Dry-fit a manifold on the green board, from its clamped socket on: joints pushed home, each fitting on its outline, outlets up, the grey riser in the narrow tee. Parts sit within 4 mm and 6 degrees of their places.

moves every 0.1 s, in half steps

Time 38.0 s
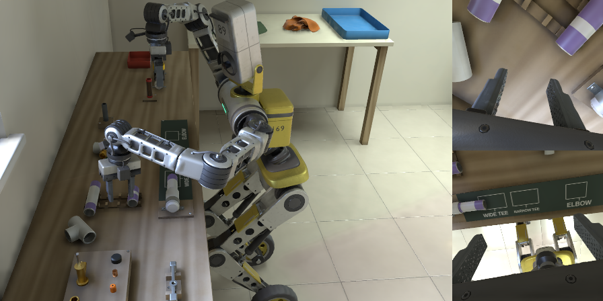C532 R447663620500600500478500598110e473628684 L426723532494600495585508552054e497684517

L434492413497478505500
L436492417497478505500
L445494428497480505500
L457496446497486505500
L472496466498492503500
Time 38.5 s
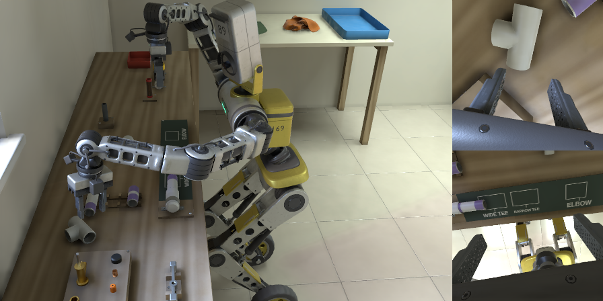C532 R447663619500600500478500598110e474628684 L411721511492599492573511567054e485683525

L487498486
hold
hold
L497518501
L496536499499500502500
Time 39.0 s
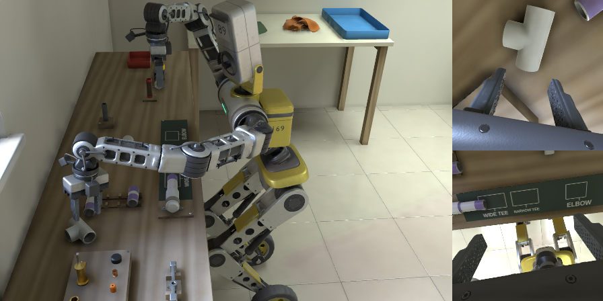C532 R447663620500600500478500598110e473628684 L409721510492599491573512568054e483683526

L495552497e506516492
L495558497
L495556497
L496550495
L496540495
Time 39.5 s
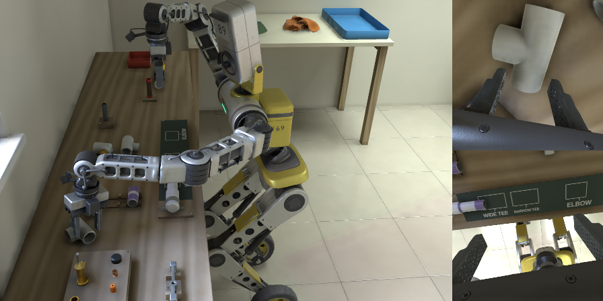C532 R447663619500600500478500598110e473628684 L408735509491599491572513568054e484689525

L497532498
L498520499
hold
hold
L500500500500500500460
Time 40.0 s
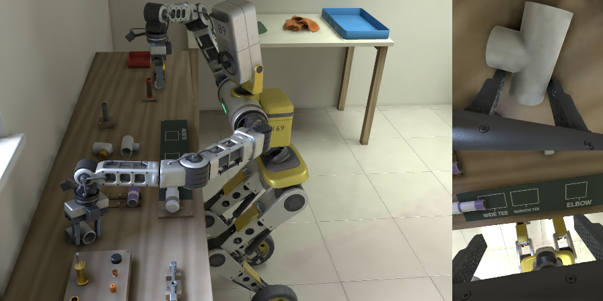C532 R447663620500600500478500598110e473628684 L407741508491599491572513568054e483691525

L500500500500500500460
L500500500500500500460
L500500500500500500490
L500500500500500500490
L500500500500500500490
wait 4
R492508490493496500496 L502476501
R482518480485492497488 L501452506500502500500
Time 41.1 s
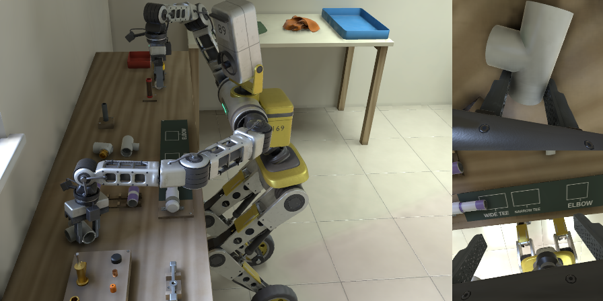C532 R447664619500600498477502597108e473629684 L407740508491599491572513568040e483690525

R473528472476486496500 L501442520500510507500
R468536466472482495492 L505448535501520513500
R466538462469482496500 L506460543500526517500
R464538461467482494492 L505472549499530519500e545494473
R463536462467480494500 L505478552499532519500e543496476
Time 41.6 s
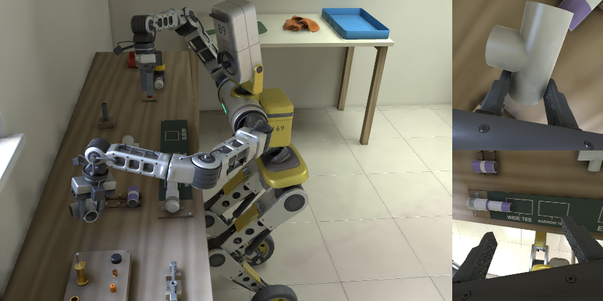C532 R438673609507596472463528589082e461635690 L408727518477597493582523553040e492687520

R465536463467480494492 L507478553501532520500
R466536462467480494500e456540514 L507478553501532520500
R466536462467482494492 L507478553501532520500
R465536463468482497500 L507478553499532519500
R465536463468482497493 L507478553499530519500
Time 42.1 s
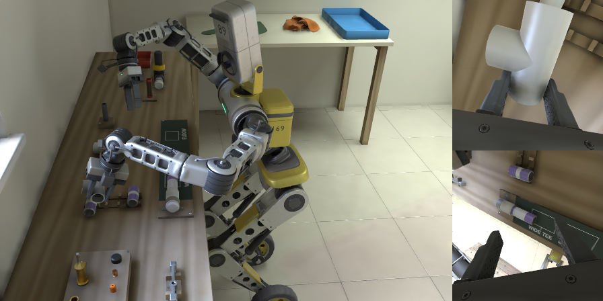C532 R428683599519583447450554568066e448648693 L411721532459591502588539526040e502688515

R466534464469482496500 L506478555501530520500
R470530467470482494496 L506478555501532520500
R477524474476486496500 L507476553499532519500
R484518481485490497500 L508476555499532519500
R492508490491496499500 L510476556501532520500
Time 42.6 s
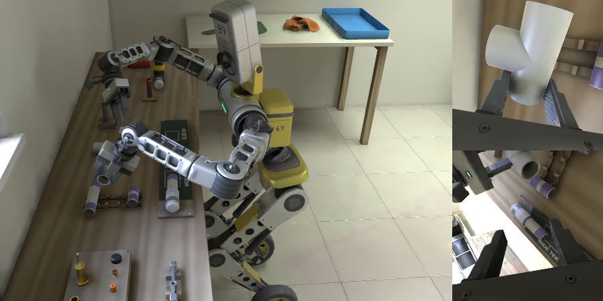C532 R420691591531567433445570545055e439662691 L413715547445582516583556500040e507689512

L508476555501532520500
L508476555499530519500e515496496
L510476556499530519500
L510476556500532522500
L510478553500532522500
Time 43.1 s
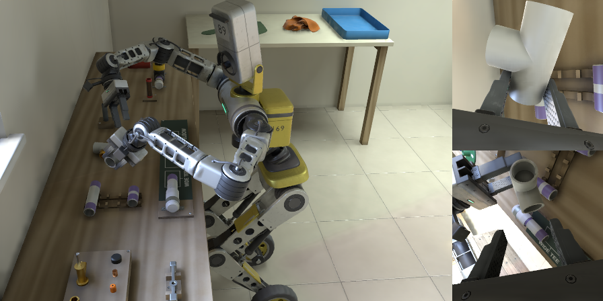C532 R420691591531566432445571544055e438663691 L415708563438571534567570477040e511690511

L510478553499530519500
L511478551500528517500
L509482540500524514500
L506488526500516510500
L503494514499508504500
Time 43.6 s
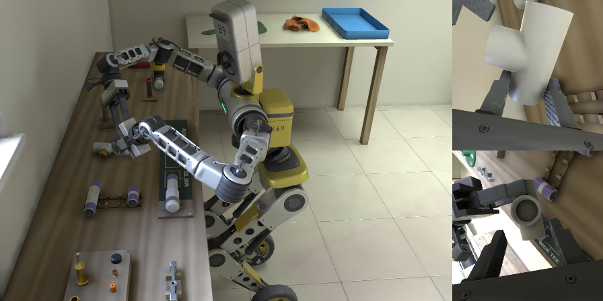C532 R420691591531566432445571544055e438663691 L418703574437561548549579463040e511691511

L501498506
hold
hold
R505512489e493516495
R512524479e488528489
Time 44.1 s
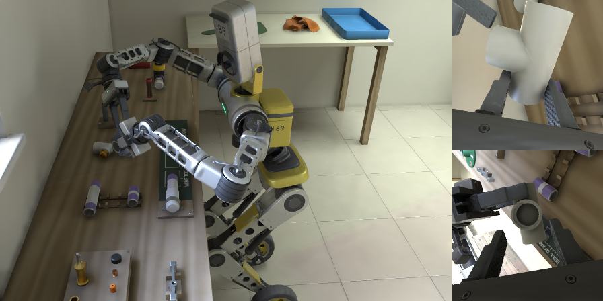C532 R421692590531566432445571544055e438664691 L418703575438561548548579462040e510691511

R515532471e490524486
R517532468498500499500e495514482
R517532468
R514532469
R511528474
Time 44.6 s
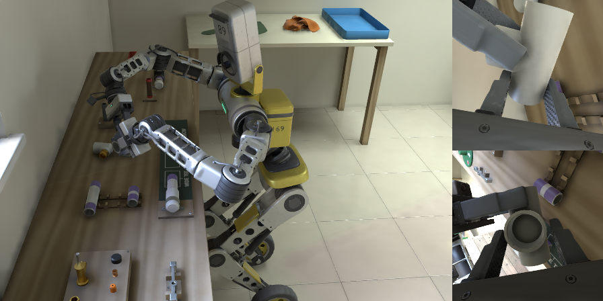C532 R425700582531566431445571543055e436669686 L418703575438562548548579462040e510691511

R510522478
R506512487
hold
hold
R500500500500500500460
